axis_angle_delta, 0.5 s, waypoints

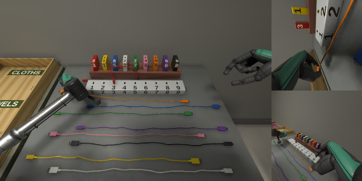R 423 -303 236, 3 57 -82, 90 34 27, 14, tips 15 27 124, 15 67 125, 6 44 74, -10 40 66, -21 39 59. L 524 341 47, 2 78 -63, -100 2 0, 5, tips 14 -33 125, 15 -61 126, 6 -44 65, -10 -42 58, -22 -41 53. Base. Head 0 44. Camera 124 0 520, 65 0 -76, 0 -100 0

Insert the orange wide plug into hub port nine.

right position: 0.0 0.0 0.0; gripper: 1.4; thumb: 0.0 0.0 0.0; index: 0.0 0.0 0.0; middle: 0.0 0.0 -0.1; ring: 0.0 0.0 -0.1; little: 0.0 0.0 0.0
left position: -0.3 -6.0 6.9; rotation: -1.00 0.05 0.07 5.9; gripper: 0.0; thumb: 0.1 -1.2 -0.4; index: 0.2 1.2 -0.4; middle: 0.0 -0.1 -0.3; ring: 0.0 -0.1 -0.2; little: 0.0 -0.1 -0.2
base: 0.0 0.0 0.0
